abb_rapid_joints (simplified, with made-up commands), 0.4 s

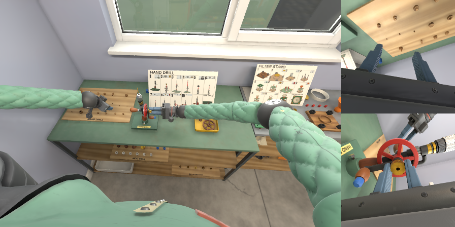R joints 65 7 -117 66 29 46 127, 690 298 145, -20 98 0, 4 1 100, 26. L joints 76 81 -116 112 27 -39 -135, 643 579 169, 55 10 -83, 31 90 32, 60. Torso joints 903. Base. Camera 138 28 895, 59 15 -79, 25 -97 0
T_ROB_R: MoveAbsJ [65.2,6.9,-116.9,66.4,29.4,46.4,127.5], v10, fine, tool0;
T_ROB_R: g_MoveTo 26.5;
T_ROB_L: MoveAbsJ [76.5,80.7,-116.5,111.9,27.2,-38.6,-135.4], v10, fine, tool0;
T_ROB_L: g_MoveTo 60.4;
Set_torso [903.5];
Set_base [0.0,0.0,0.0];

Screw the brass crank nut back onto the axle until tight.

T_ROB_R: MoveAbsJ [64.7,6.9,-116.0,66.0,28.0,46.5,124.4], v10, fine, tool0;
T_ROB_R: g_MoveTo 41.5;
Set_base [0.1,0.0,0.0];
